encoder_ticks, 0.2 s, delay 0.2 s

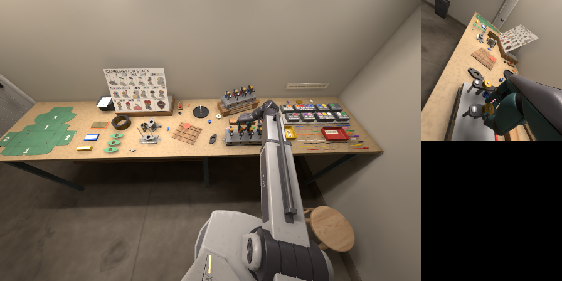R joints -9 87 133 36 -79 -80, 648 205 974, -1 0 -100, 11 99 0, 16, tips 14 31 122, 24 62 123, 5 62 122, -8 29 71, -16 30 61. Torso joints 709. Base. Camera 22 196 1678, 54 19 -82, 34 -94 0
1950,3035,133,2462,1147,1141,16,14,31,122,24,62,123,5,62,122,-8,29,71,-16,30,61,709,0,0,2048

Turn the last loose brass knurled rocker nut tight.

1893,3031,57,2241,1439,1728,2,17,50,114,22,52,120,5,53,119,-8,28,66,-16,30,58,709,0,0,2048
